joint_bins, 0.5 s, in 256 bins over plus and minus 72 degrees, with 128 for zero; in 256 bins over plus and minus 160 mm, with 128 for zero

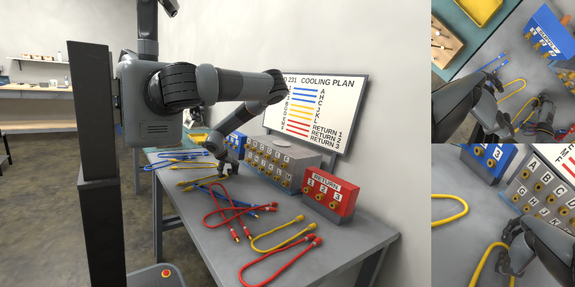R joints 94 22 -112 105 -137 63 -61, 422 45 819, 0 0 -100, 100 10 0, 12, tips 17 26 107, 26 66 109, 6 44 75, -13 40 67. L joints 88 121 -105 121 -56 69 -91, 373 274 1057, -8 -87 -49, -6 -49 87, 30, tips 17 -15 108, 27 -78 109, 6 -44 75, -13 -40 67. Torso joints 686. Base. Camera -91 -737 1279, 46 83 -30, 88 -46 8

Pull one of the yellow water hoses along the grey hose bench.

128 128 128 128 128 128 128 9 128 131 128 128 122 128 128 128 128 128 128 128 128 128 128 128 128 128 128 79 128 128 128 128 128 128 128 128 128 128 128 128 128 128 128 128
